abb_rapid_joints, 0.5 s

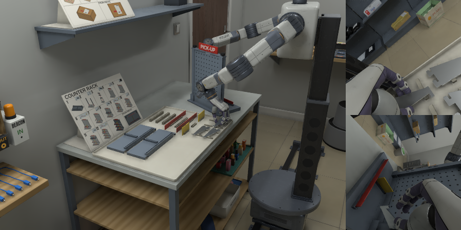R joints 65 31 -83 65 130 -70 -136, 566 -69 165, 25 51 -82, -80 59 12, 14, tips 15 32 125, 23 61 126, 6 61 125, -10 40 66, -22 39 60. L joints 49 50 -86 87 84 -94 -150, 365 328 25, 0 0 -100, 99 -13 0, 22, tips 15 -25 124, 23 -59 126, 6 -64 125, -10 -41 57, -22 -41 52. Torso joints 828. Base. Camera -45 1941 791, 36 -84 -40, -92 -39 -2
T_ROB_R: MoveAbsJ [65.4,31.0,-83.3,65.4,129.9,-69.6,-136.2], vmax, fine, tool0;
T_ROB_R: g_MoveTo 13.7;
T_ROB_R: Set_thumb [14.8,32.3,124.5];
T_ROB_R: Set_index [23.3,60.9,125.8];
T_ROB_R: Set_middle [6.3,61.2,125.1];
T_ROB_R: Set_ring [-9.8,40.3,66.1];
T_ROB_R: Set_little [-21.6,38.6,59.5];
T_ROB_L: MoveAbsJ [49.1,50.2,-85.5,86.7,83.8,-93.9,-149.8], vmax, fine, tool0;
T_ROB_L: g_MoveTo 21.6;
T_ROB_L: Set_thumb [14.8,-25.2,124.2];
T_ROB_L: Set_index [23.5,-59.4,125.9];
T_ROB_L: Set_middle [6.0,-64.2,124.9];
T_ROB_L: Set_ring [-9.8,-41.4,57.1];
T_ROB_L: Set_little [-21.5,-40.7,51.8];
Set_torso [827.8];
Set_base [0.0,0.0,0.0];

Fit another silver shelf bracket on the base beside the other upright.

T_ROB_R: g_MoveTo 13.9;
T_ROB_R: Set_thumb [14.9,31.9,124.4];
T_ROB_R: Set_index [23.4,61.1,125.7];
T_ROB_R: Set_middle [6.3,61.1,125.1];
T_ROB_R: Set_ring [-9.8,40.5,66.0];
T_ROB_R: Set_little [-21.4,38.6,59.6];
T_ROB_L: MoveAbsJ [50.1,51.5,-84.8,89.4,84.5,-95.4,-148.5], vmax, fine, tool0;
T_ROB_L: g_MoveTo 7.1;
T_ROB_L: Set_thumb [15.8,-38.2,121.2];
T_ROB_L: Set_index [22.5,-51.4,122.9];
T_ROB_L: Set_middle [6.0,-59.2,123.0];
T_ROB_L: Set_ring [-10.6,-42.1,55.7];
T_ROB_L: Set_little [-21.5,-41.7,50.8];
Set_base [0.0,0.1,0.0];
